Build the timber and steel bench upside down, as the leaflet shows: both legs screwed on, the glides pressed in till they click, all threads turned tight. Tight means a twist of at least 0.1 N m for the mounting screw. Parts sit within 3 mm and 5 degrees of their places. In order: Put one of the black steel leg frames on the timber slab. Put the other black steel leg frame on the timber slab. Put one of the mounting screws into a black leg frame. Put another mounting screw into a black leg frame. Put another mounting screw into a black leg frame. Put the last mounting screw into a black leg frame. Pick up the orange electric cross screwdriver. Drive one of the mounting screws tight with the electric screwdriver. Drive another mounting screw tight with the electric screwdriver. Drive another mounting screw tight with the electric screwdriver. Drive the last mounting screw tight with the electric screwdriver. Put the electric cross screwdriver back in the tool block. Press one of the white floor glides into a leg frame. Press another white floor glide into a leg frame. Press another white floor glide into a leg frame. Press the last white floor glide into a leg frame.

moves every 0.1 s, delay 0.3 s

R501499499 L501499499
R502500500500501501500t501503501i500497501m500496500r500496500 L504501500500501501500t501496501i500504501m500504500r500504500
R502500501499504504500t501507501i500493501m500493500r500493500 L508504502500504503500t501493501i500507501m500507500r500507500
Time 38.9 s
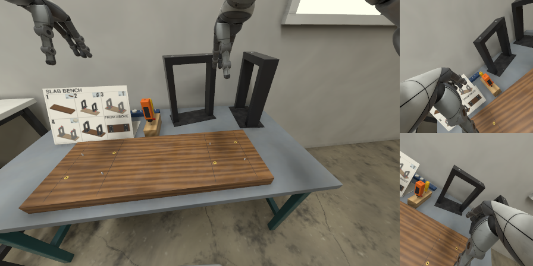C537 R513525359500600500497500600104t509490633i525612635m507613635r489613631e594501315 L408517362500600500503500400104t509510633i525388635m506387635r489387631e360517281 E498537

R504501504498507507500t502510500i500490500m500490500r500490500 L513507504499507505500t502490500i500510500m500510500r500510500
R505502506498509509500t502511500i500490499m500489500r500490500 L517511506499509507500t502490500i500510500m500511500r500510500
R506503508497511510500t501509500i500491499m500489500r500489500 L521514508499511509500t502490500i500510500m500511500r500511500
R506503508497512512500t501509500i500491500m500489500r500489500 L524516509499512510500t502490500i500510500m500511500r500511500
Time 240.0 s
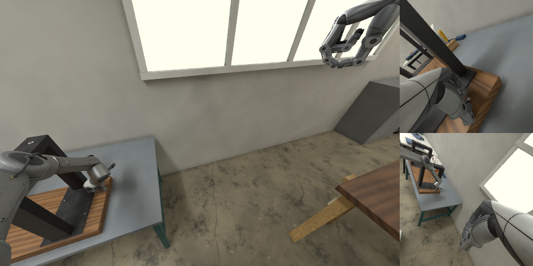C537 R578520340500600500421500562000t519544622i520557623m507547574r489545565e641517266 L345698364500600500599500486009t517467622i518431624m507453580r489456571e374579307 E498537

L499500496
L499499497
Rt500501499
hold
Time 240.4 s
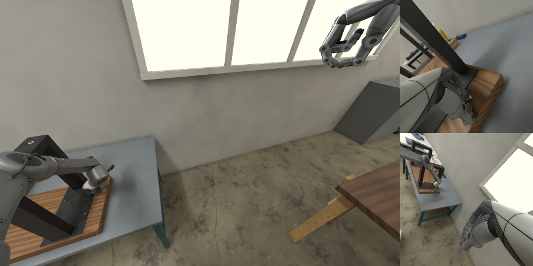C537 R578520340500600500421500562000t519544622i520557623m507547574r489545565e641517266 L345699362500600500599500486009t517467622i518431624m507453580r489456571e373579306 E498537

hold
hold
Rt500502500 L500500499
hold
L501500499
hold
Li499501501
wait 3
Lt501496500i501504500
Lt501495500i501505500
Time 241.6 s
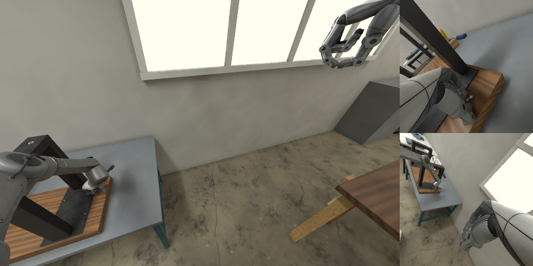C537 R578520340500600500421500562000t518543622i520556623m507547574r489545565e641517267 L344699362500600500599500486009t517467622i518431624m507453580r489456571e373579306 E498537

L500500499t501495500i501505500
Lt501495500i500505500
Lt501495500i500505500
L501499499t501495500i500505500
Lt501495500i501505500
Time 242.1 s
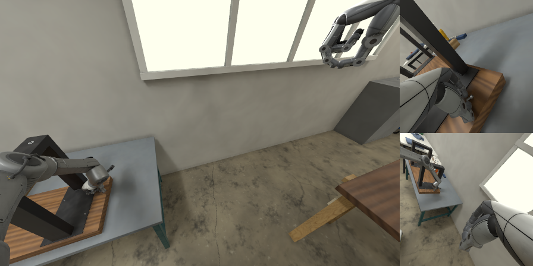C537 R578520340500600500421500562000t518543622i520556623m507547574r489545565e641517267 L344699362500600500599500486002t517463622i519436624m507453580r489456571e373579306 E498537

Lt501495500i501505500
Rt500502499 Lt500498499i500502499
L500500499t500496498i500504498m500500498r500500498
Lt500495497m500500496r500500497
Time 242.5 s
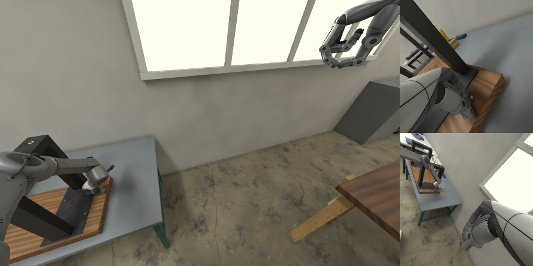C537 R578520340500600500421500562000t518543622i520556623m507547574r489545565e641517266 L345699362500600500599500486000t518457623i519441624m507453580r489456571e373579306 E498537

Lr500500497
Li501504498m500500497r500500497
L500499499t500497499i500503499m500500497r500500497
Rt500502499 L500497499m500500497
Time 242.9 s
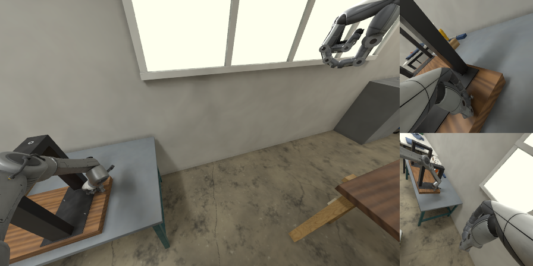C537 R578520340500600500421500562000t519543622i520556623m507547574r489545565e641517266 L345699362500600500599500486000t519456622i519442624m507453577r489456569e373579306 E498537

L500496499r500499498
L500494499
L501491499
L501488499
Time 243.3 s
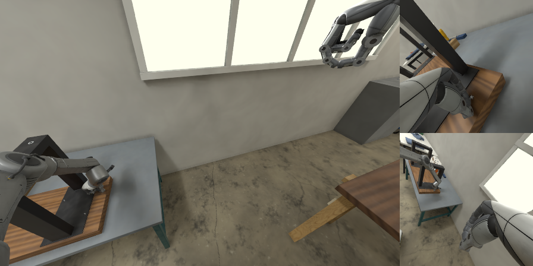C537 R578520340500600500421500562000t519543622i520556623m507547574r489545565e641517266 L344698362500600500599500486000t518456622i519442624m507453574r489456566e373578306 E498537

L500488498
L499489498
L500491499t500497499
L500494499t500497499
